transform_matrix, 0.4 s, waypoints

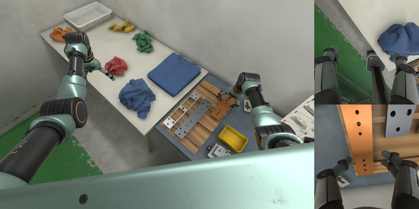R 508 -499 62, 9 0 -100, 80 59 7, 70, tips 0 -44 146, 12 43 147, -12 43 147. L 657 237 218, 0 0 -100, 0 -100 0, 126, tips 0 75 145, 12 -74 147, -12 -74 147. Base. Camera 121 -11 807, 50 -7 -87, -14 -99 0
right matrix: -0.589 0.803 0.089 0.508 0.807 0.591 -0.001 -0.499 -0.054 0.071 -0.996 0.062; gripper: 0.070; thumb: 0.000 -0.044 0.146; index: 0.012 0.043 0.147; middle: -0.012 0.043 0.147
left matrix: 1.000 0.000 -0.002 0.657 0.000 -1.000 0.002 0.237 -0.002 -0.002 -1.000 0.218; gripper: 0.126; thumb: 0.000 0.075 0.145; index: 0.012 -0.074 0.147; middle: -0.012 -0.074 0.147
base: 0.000 0.000 0.000

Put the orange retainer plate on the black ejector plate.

right matrix: -0.620 0.784 0.007 0.495 0.784 0.620 0.009 -0.493 0.003 0.011 -1.000 0.052
left matrix: 1.000 0.000 -0.001 0.656 0.000 -1.000 0.001 0.238 -0.001 -0.001 -1.000 0.218
